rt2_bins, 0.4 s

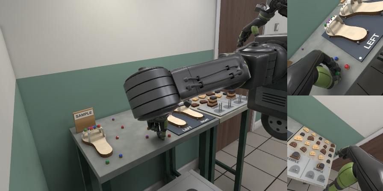R 394 -271 351, 0 0 -100, 100 0 0, 96, tips 15 -12 123, 21 106 124, 4 106 125, -13 107 122, -28 104 102. L 338 334 9, -1 -3 -100, -98 20 1, 6, tips 15 -34 125, 24 -56 126, 7 -56 126, -10 -40 66, -21 -39 59. Camera -267 688 424, 86 -40 -30, -44 -90 -7

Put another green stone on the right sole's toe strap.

0 128 128 128 128 128 128 0 128 128 128 128 128 128 128 128 128 128 128 128 128 128 128 128 128 135 128 128 128 255 128 127 128 128 128 128 128 128 128 128 128 126 128 128 126
